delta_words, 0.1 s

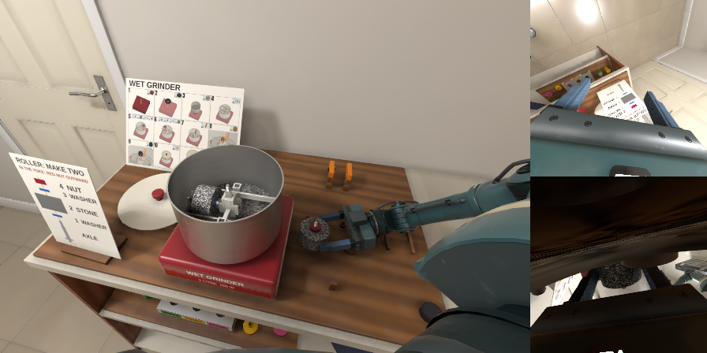R 142 539 391, -98 21 -7, 7 0 -100, 73. L -477 216 97, -29 90 33, -65 -44 62, 96. Base. Camera 1432, 0 66 75, 100 0 0

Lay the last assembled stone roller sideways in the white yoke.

R up 3 tipaway 0 close 10 L right 0 B500500500
